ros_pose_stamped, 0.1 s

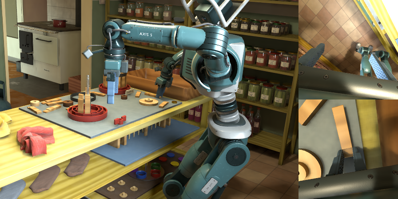R 237 -518 827, 22 -16 -96, -58 -82 0, 23. L 410 430 1100, 0 0 -100, 0 -100 0, 110. Base. Camera 286 1582 1446, 0 -96 -29, -100 -2 6
right_pose: {position: {x: 0.2371, y: -0.5176, z: 0.8268}, orientation: {x: 0.944, y: -0.300, z: 0.132, w: 0.042}}
right_gripper: {position: 0.0226}
left_pose: {position: {x: 0.4096, y: 0.4297, z: 1.0997}, orientation: {x: -1.000, y: 0.000, z: 0.000, w: 0.000}}
left_gripper: {position: 0.1100}
base: {forward: 0.0000, left: 0.0000, turn_left: 0.000}

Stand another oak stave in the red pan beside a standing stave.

right_pose: {position: {x: 0.2375, y: -0.5169, z: 0.8293}, orientation: {x: 0.944, y: -0.300, z: 0.132, w: 0.042}}
right_gripper: {position: 0.0000}
base: {forward: -0.0001, left: -0.0001, turn_left: 0.000}
